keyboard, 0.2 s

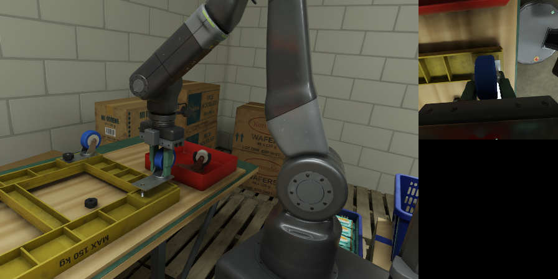R -103 302 666, 0 100 0, 83 0 -56, 34. Base. Camera 413, 3 30 95, 100 -8 0

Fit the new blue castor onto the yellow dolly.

> f6 x10
